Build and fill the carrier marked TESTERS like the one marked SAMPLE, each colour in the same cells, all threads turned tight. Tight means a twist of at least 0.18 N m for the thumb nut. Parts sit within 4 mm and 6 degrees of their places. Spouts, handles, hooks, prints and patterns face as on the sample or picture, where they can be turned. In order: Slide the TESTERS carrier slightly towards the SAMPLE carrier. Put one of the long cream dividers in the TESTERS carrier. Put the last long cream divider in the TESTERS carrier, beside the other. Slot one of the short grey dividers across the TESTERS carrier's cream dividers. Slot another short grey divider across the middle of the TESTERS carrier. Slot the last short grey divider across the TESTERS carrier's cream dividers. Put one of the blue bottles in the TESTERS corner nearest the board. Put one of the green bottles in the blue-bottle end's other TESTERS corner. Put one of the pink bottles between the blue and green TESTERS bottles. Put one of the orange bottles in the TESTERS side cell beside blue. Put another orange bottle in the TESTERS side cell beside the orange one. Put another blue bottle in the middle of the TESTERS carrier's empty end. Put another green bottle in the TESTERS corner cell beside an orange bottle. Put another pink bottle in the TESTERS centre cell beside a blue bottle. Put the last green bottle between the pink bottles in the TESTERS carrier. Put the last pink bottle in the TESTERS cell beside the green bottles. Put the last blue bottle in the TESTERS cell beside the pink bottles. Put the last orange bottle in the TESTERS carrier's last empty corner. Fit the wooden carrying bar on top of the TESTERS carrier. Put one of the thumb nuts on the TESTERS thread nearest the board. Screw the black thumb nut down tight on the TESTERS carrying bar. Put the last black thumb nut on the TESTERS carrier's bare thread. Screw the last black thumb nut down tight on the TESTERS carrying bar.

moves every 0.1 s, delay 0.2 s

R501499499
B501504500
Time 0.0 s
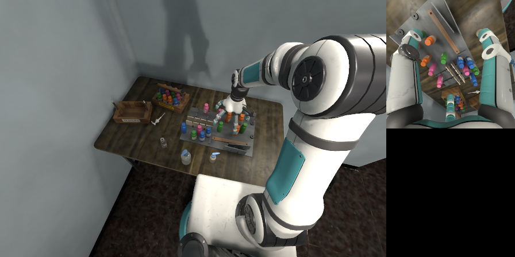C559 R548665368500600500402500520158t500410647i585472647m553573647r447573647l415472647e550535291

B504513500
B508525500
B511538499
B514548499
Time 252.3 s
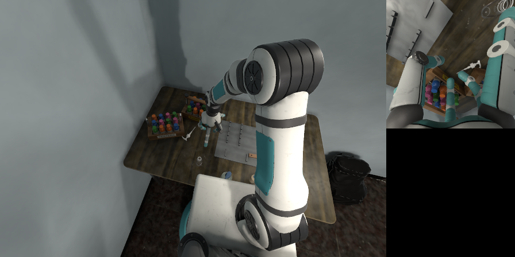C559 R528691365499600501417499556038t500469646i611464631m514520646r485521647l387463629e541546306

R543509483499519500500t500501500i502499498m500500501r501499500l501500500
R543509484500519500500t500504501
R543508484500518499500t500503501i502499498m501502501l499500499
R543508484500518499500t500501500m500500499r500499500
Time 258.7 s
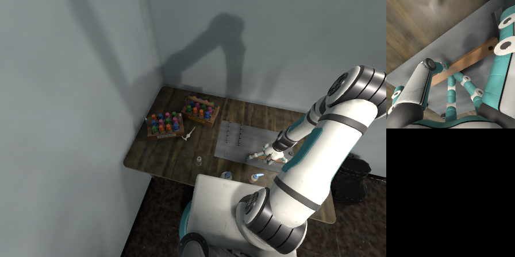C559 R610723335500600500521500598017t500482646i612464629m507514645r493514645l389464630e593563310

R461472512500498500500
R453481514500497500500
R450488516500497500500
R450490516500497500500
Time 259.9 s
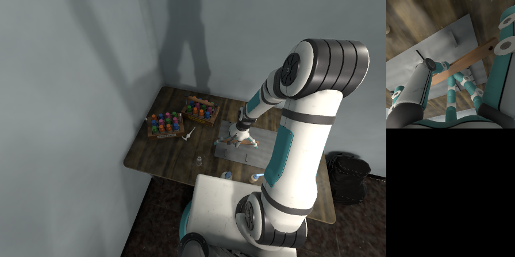C559 R555700354501600500508500600017t500483646i612464629m507514645r493514645l389464630e552546308

R451489516500497501500
R451490516500496500500
R451490516500496500500
R451490516500496501500
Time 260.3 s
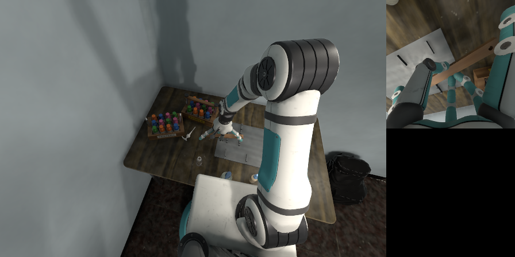C559 R536696360500600500504500600017t500483646i612464629m507514645r493514645l389464630e544546308

R451489516500496501500
R451489516500497501500
R450490516500497501500
R451490516501496501500
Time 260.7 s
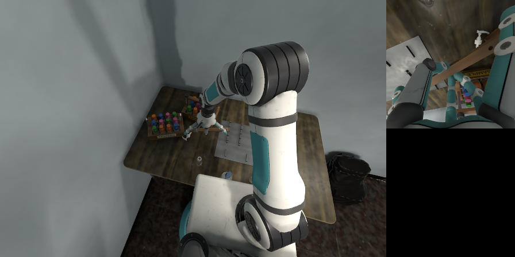C559 R512692369501600500498500600017t500483646i612464629m507514645r493514645l389464630e531550309

R451489515501496501500
R451489516500497501500
R451489516500497500500
R451490516500496500500
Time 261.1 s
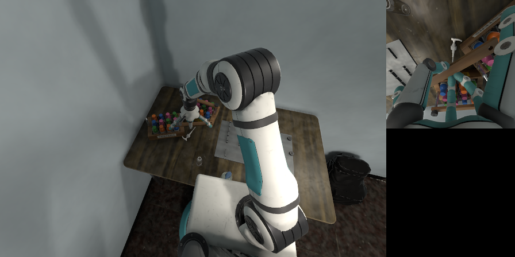C559 R491688376500600500493500600017t500483646i612464629m507514645r493514645l389464630e522555310

R451489515500496501500
R451490516500497501500
R452491515501497501500
R456494514
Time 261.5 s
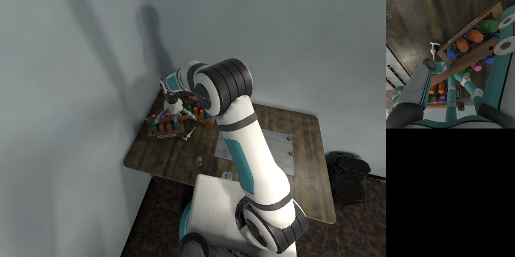C559 R470684383500600499487501599017t500483646i612464629m507514645r493514645l389464630e513563313

R467503510
R479512506
R491510503500499500500
hold
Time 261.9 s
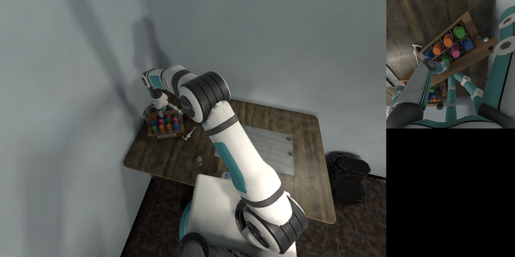C559 R454683389500600500485500599017t500483646i612464629m507514645r493514645l389464630e507572315

hold
R501498498
hold
hold
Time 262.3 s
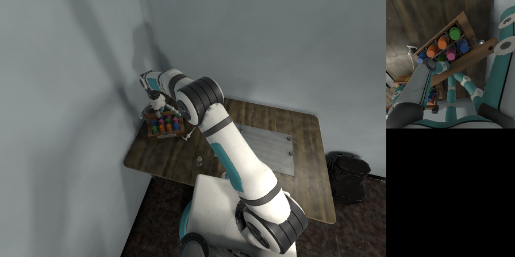C559 R451686390500600500485500599017t500483646i612464629m507514645r493514645l389464630e505576316

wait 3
R501499499
R501502499
R501504498499501500500
R501504498
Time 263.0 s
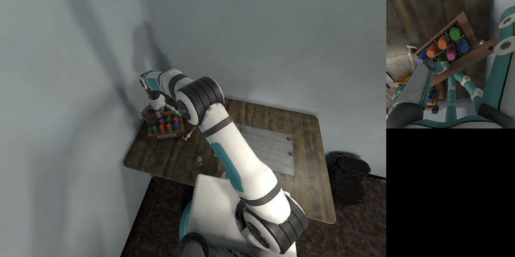C559 R451686390500600500485500599017t500483646i612464629m507514645r493514645l389464630e505576317

R501504499499500500500
R501505499498500499500
R501505499
R501504499500500500500
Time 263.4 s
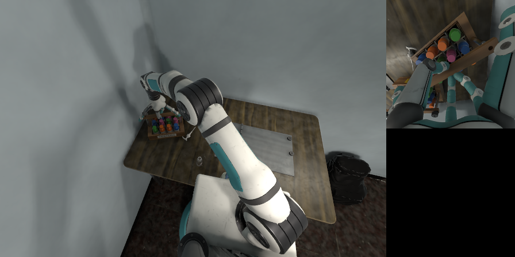C559 R451689389501600497485503599017t500483646i612464629m507514645r493514645l389464630e504579318

R501504499
R501504499
R501505499
R501504499
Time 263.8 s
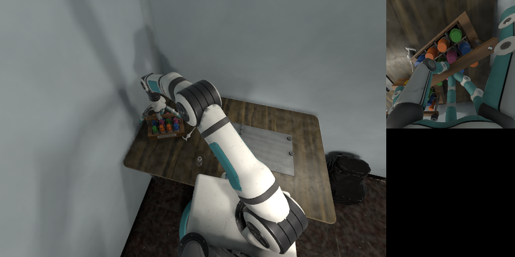C559 R451691389501600497485503599017t500483646i612464629m507514645r493514645l389464630e504580318

hold
hold
R501498498
hold
Rt500515491m496489494r504489494
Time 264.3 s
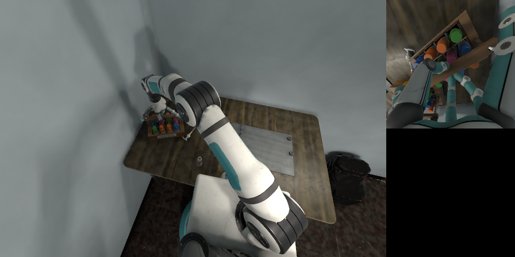C559 R451693389501600497485503599017t500483646i612464629m507514645r493514645l389464630e504581318

Rt500503499m499498499r501498499
Rt500499500m501500500r500501500
Rm501501500r499501500
Rt500500499
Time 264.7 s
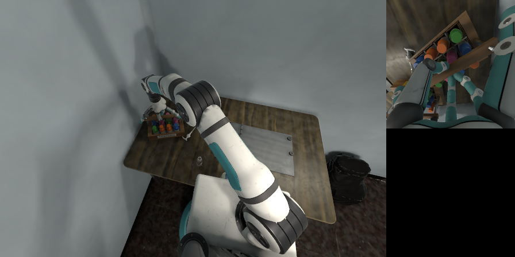C559 R451693389501600497485503599018t500482647i612464629m507514645r493515645l389464630e504581318

Rt500500499m501501499r499500499
Rt500497499m503503500r497503500
Rt500495499m506505500r494505500l499500500
Rt500495500i501500500m505504501r494505501
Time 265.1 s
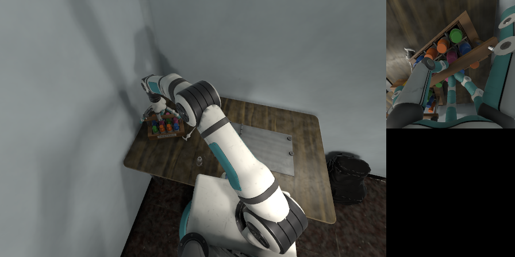C559 R451693389501600497485503599022t500479647i612464629m508516645r492516645l389464630e504581318

Rt500498500m504502501r496502501
R501495499t500500501
R501486499r499500501
R501476499l499500500
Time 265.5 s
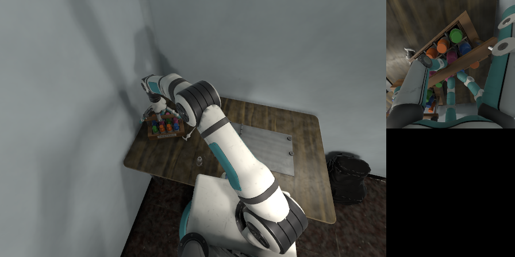C559 R451693389501600497485503599034t500475646i613463629m513520646r486521646l388464629e504580318

R501469498502500501500
R501471498503500501500
R501482498
hold
